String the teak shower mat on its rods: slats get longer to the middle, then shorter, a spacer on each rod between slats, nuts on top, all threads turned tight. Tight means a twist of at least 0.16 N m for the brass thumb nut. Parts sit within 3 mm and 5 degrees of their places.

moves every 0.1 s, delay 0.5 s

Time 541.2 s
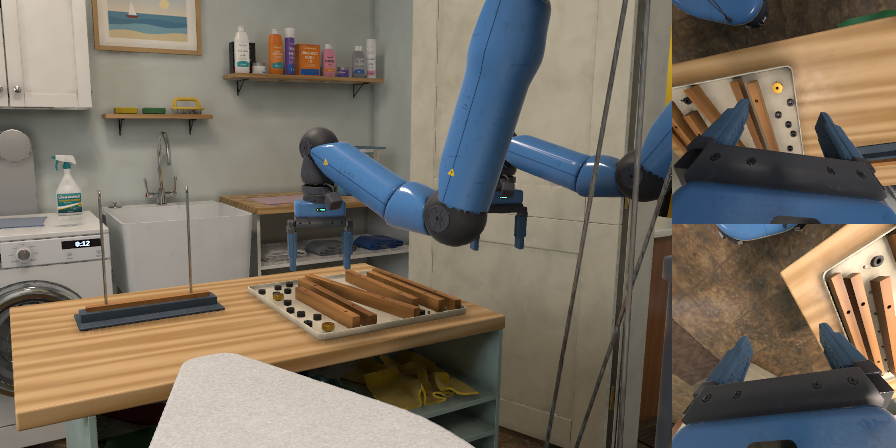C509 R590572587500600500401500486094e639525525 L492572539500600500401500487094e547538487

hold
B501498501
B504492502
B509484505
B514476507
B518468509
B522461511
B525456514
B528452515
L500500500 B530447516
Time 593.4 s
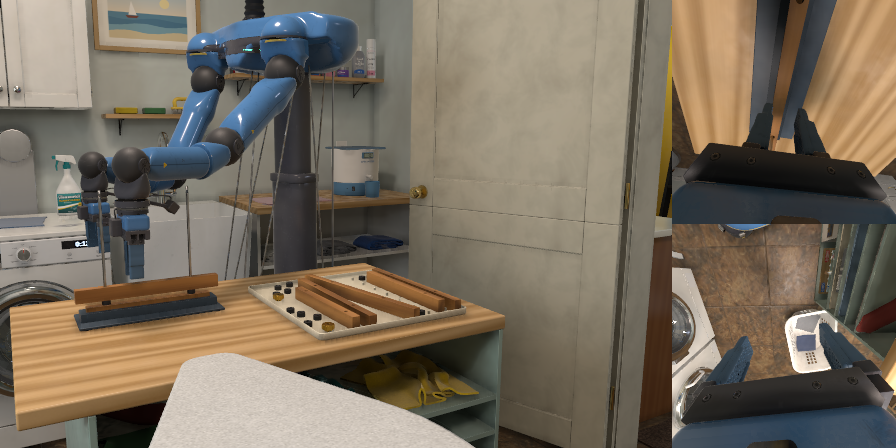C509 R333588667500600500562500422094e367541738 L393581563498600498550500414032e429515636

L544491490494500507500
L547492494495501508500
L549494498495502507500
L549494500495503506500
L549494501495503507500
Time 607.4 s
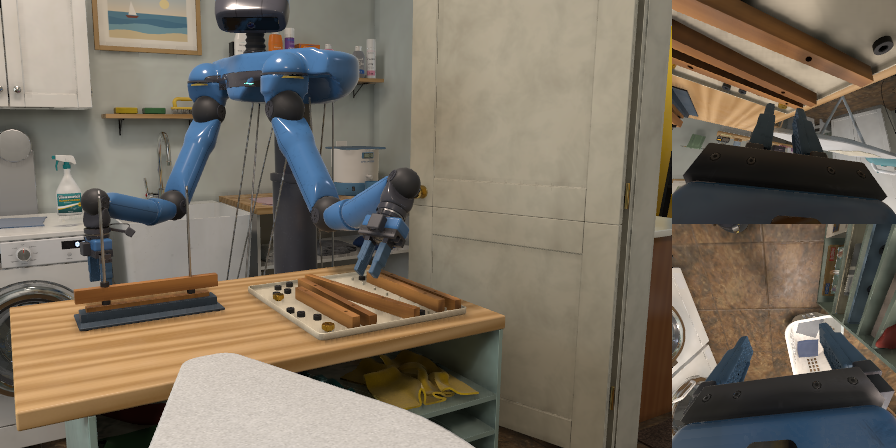C509 R333613667500600500562500422094e367566738 L518582567461577450579500438027e496561658

L505509498500500500500
L501506499
hold
hold
hold
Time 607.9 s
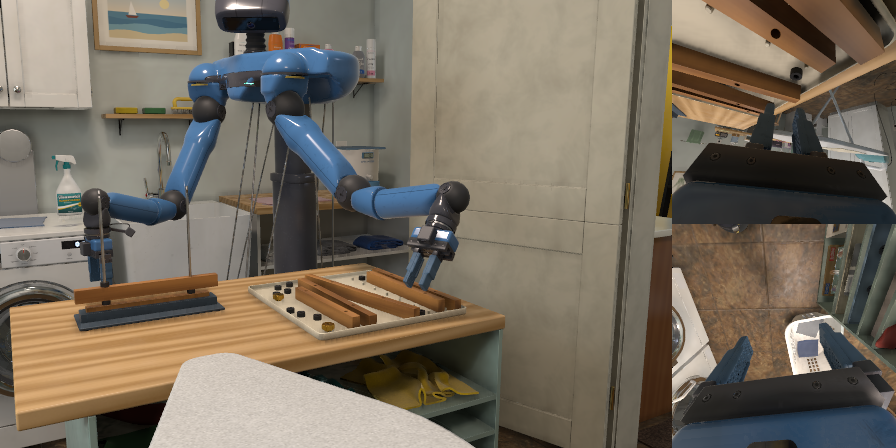C509 R333613667500600500562500422094e367566738 L542588564458574448578500438027e512546652

L500511501
L499521501
L499522500
L500519499
L500511500
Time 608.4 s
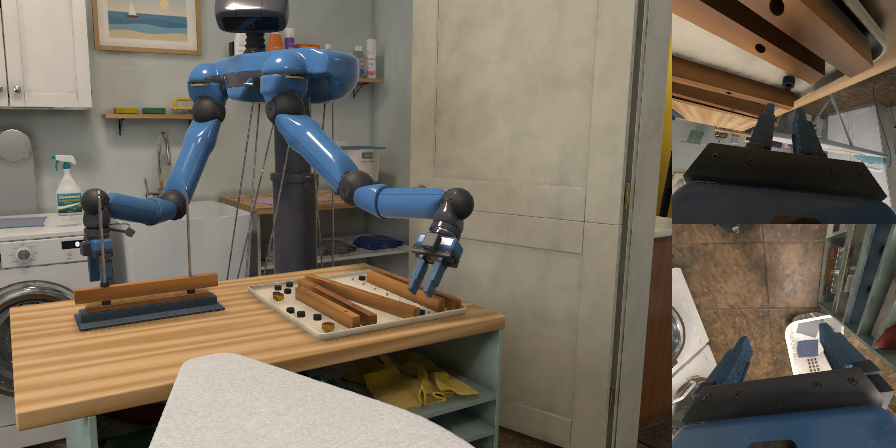C509 R333613667500600500562500422094e367566738 L543591563458574448578500438027e513544651

hold
hold
L500499501500500499472
hold
L500500500
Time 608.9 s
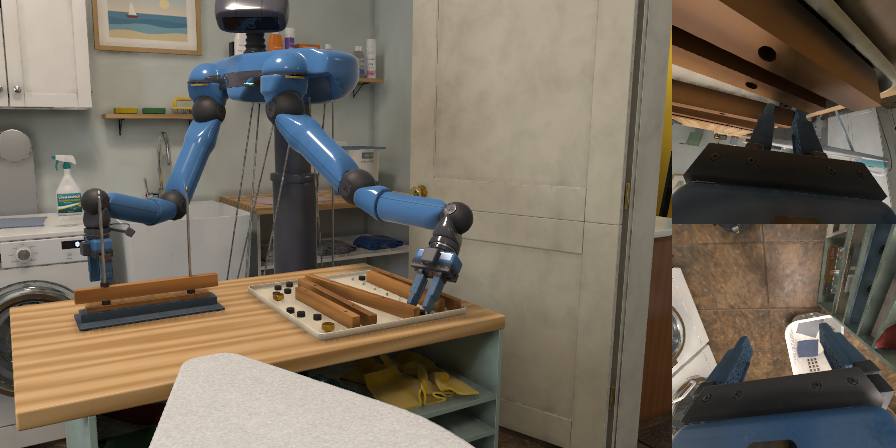C509 R333613667500600500562500422094e367566738 L543600563458574448578501438027e514543651

hold
hold
hold
hold
hold
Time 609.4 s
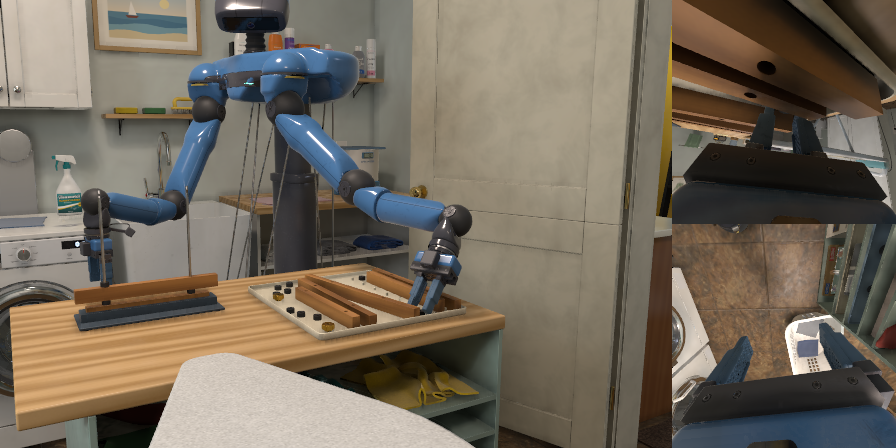C509 R333613667500600500562500422094e367566738 L543601563459575448578500438023e513543651

R500498500 L500498500
R500494500e500495500 L500494500e500494500
R500488500e500489501 L500489500e501488500
R500483501e500483501 L500483500e500483500
R500478501e500480500 L500478501e500481501
R500474500e500479500 L500473501e500481501
R500476500e500480500 L500476501e500481501
R500479500e500480500 L500480500e500480500
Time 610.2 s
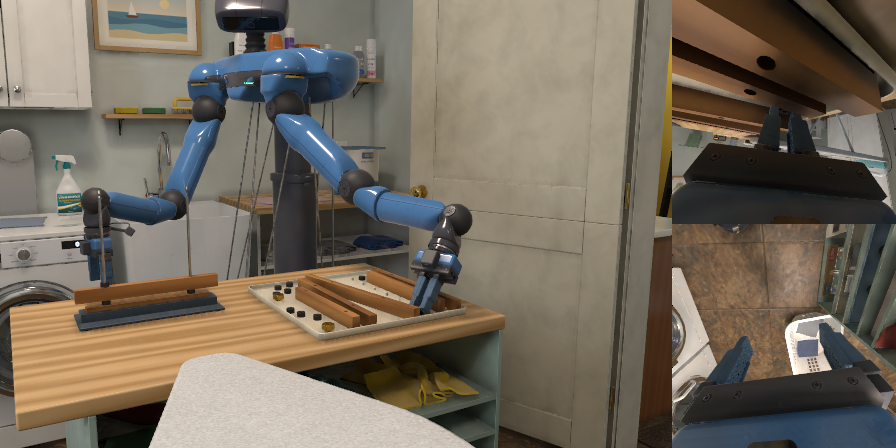C509 R333612667500600500562500422094e367566738 L543600563458575448578500438016e513543651

R500480500e500480500 L500480500e500480500
R500480500e500480500 L500479500e500480500
R500481500e500480501 L500481500e500480500
R500481501e500481500 L500481500e500480500
R500481501e500481501 L500481500e500481500
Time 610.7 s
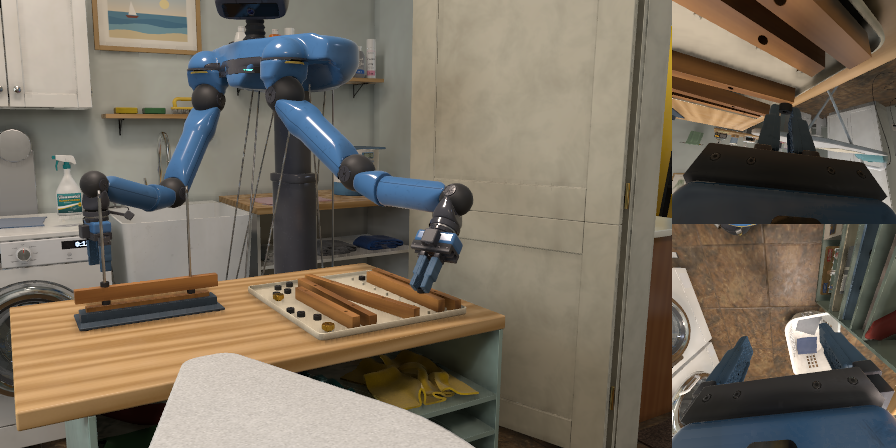C509 R333600667500600500562500422094e367555738 L543588563459575448578500438016e513533651

R500481500e500481500 L500480501e500481501
R500481500e500480500 L500480501e500481501
R500479500e500480500 L500479500e500480500
R500480500e500480500 L500481500e500480500
R500480500e500480500 L500480500e500480500
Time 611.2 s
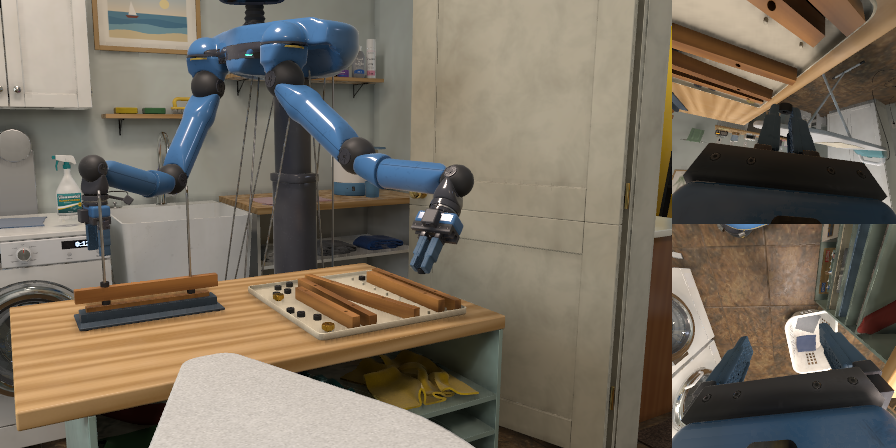C509 R333589667500600500562500422094e367544738 L543577563459575448578500438016e513522651

R500481500e500480500 L500481500e500480500
R500482500e500480500 L500481500e500480500
R500485500e501481501 L500484501e501479500
R500489501e501485501 L500490500e501483500
Re500493501 L500496500e501492500
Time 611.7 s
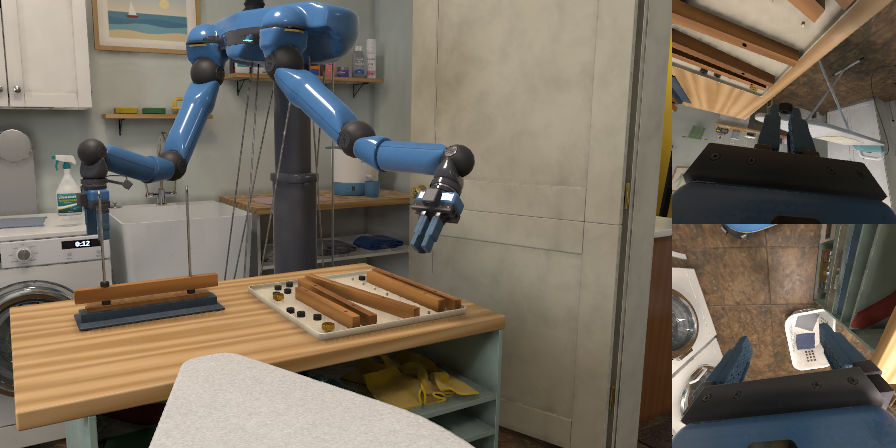C509 R333578667500600500562500422094e367533738 L543566563459575448578500438016e513511651

hold
hold
hold
hold
R500499500 L486496502500499500500
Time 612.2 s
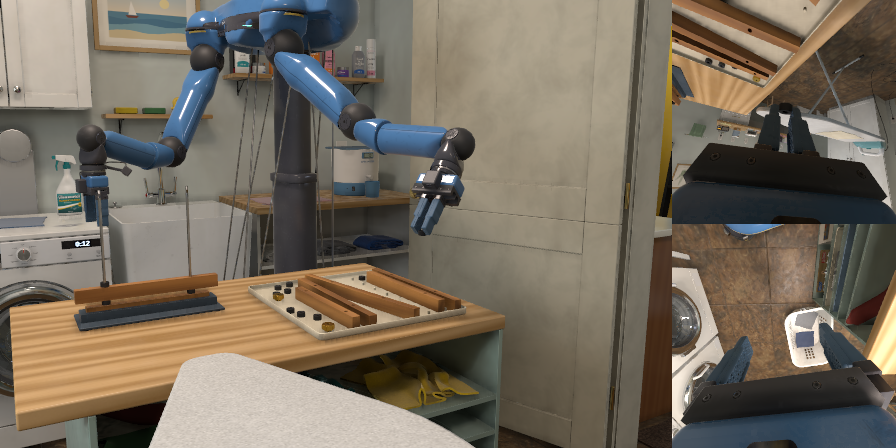C509 R333570667500600500562500422094e367523738 L543557563458574448578500438016e513500651

L471492504500498500500
L457490506500497501500
L449488506500497501500
L445488507500497500500
L445488507499497500500
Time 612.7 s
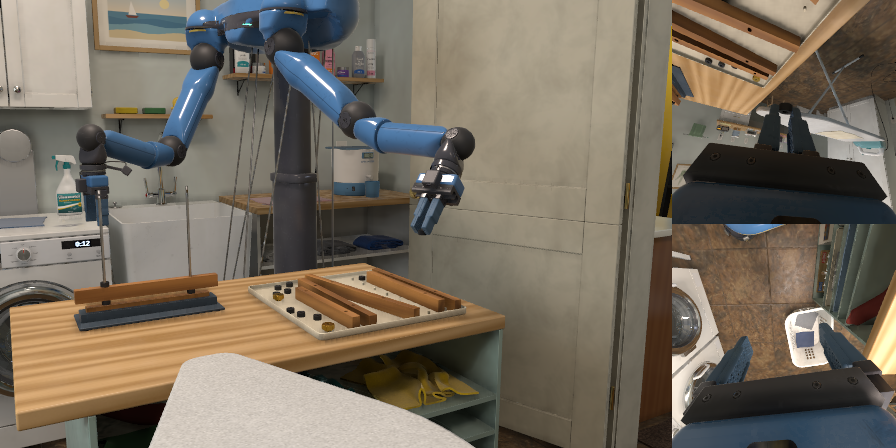C509 R333570667500600500562500422094e367523738 L543557563459575448578500438016e513500651

L446488507499497501500
L446488507500497501500
L446488507500497501500
L446488506500497501500
L447488506500496501500
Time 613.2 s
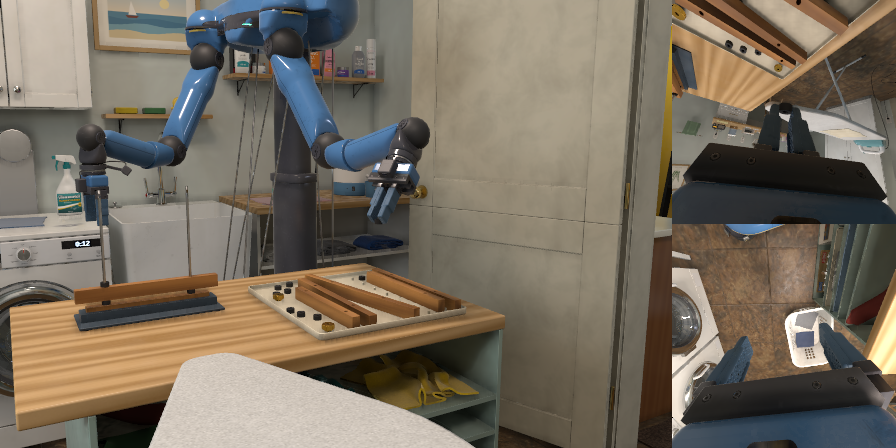C509 R333570667500600500562500422094e367523738 L517551566463575445582499443016e495520661

L447488507500496500500
L447488507500496500500
L447488507500496501500
L447487506500496501500
L447486506500497500500
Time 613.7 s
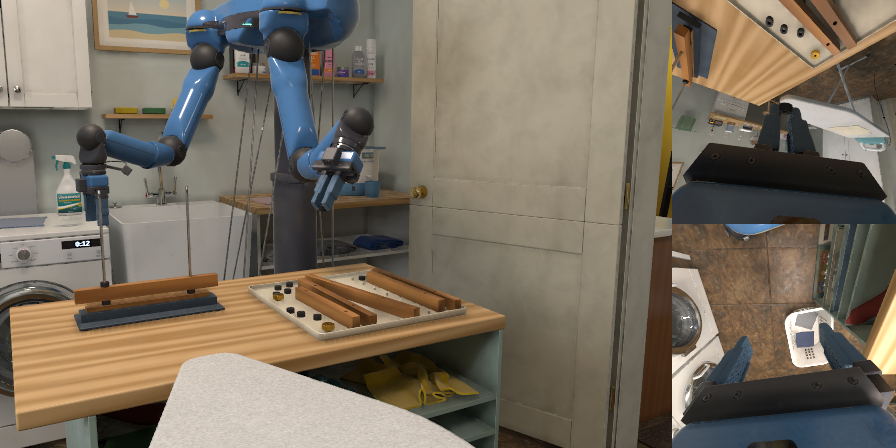C509 R333569667500600500562500422094e367523738 L488545570466574443586500449016e479530670

L448487507500497500500
L448487507500497500500
L448486506500497500500
L448486506500497501500
L450488507500497501500
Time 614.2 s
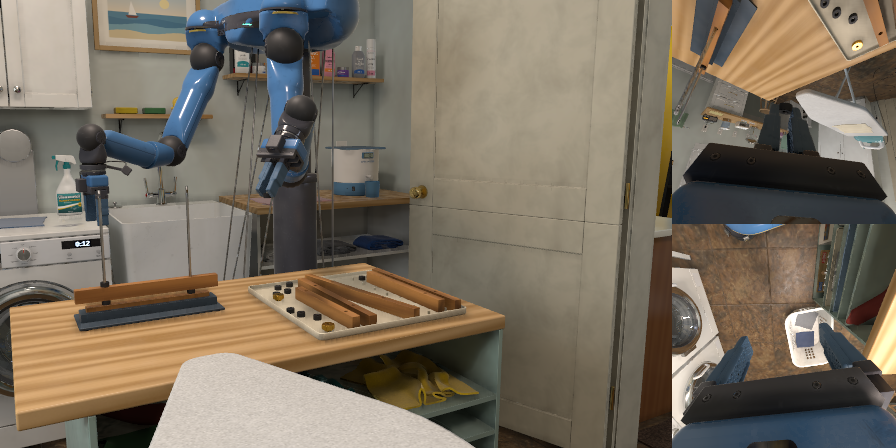C509 R333569667500600500562500422094e367523738 L459538573471574440590500456016e467534677

L455490506500498500500
L468495504500499500500
L481501503500499500500
L491504502
L498504501
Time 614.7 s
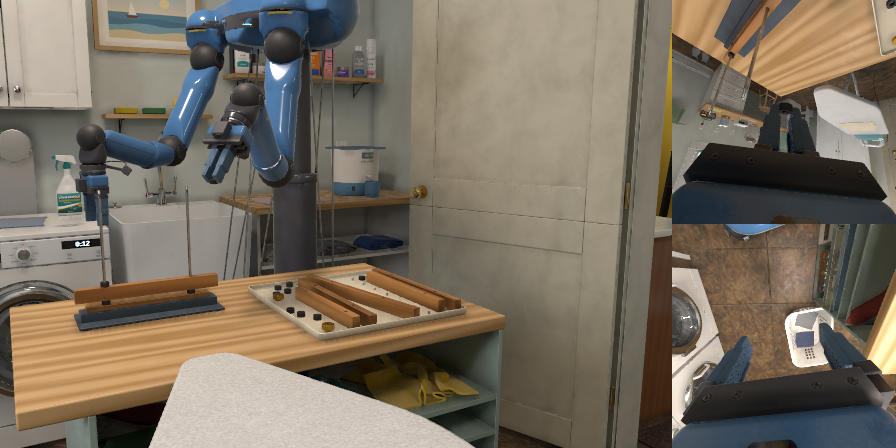C509 R333569667500600500562500422094e367523738 L430531576475574438592500462016e458534677

L501502500
L501501500
hold
hold
L500503500
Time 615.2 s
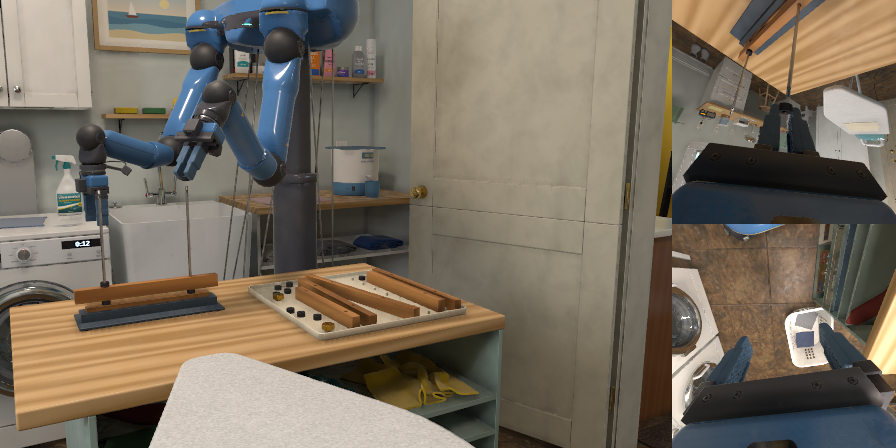C509 R333569667500600500562500422094e367523738 L417530578476574438593500464016e452533676

L500506500
L500507500
L500509500
L500517500
L500525500
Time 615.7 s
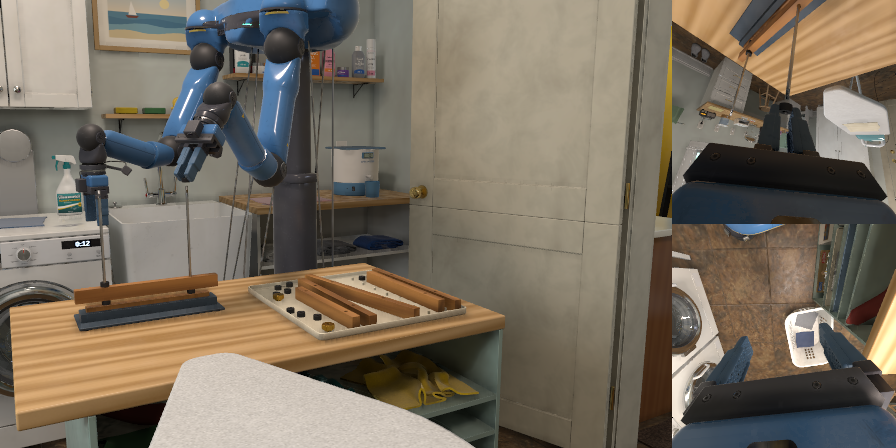C509 R333569667500600500562500422094e367523738 L417531578476574438593500464016e452533676

L500533500
L500539500
L500542500
L500542500
L500543500
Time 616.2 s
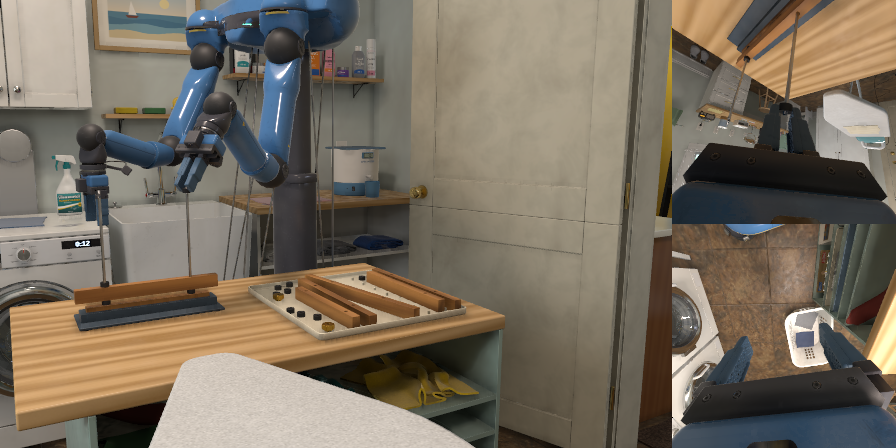C509 R333569667500600500562500422094e367523738 L417538578476575438593500464016e453534679

L500542500
L499542501
L500540501
L500533501
L500525500500500500512
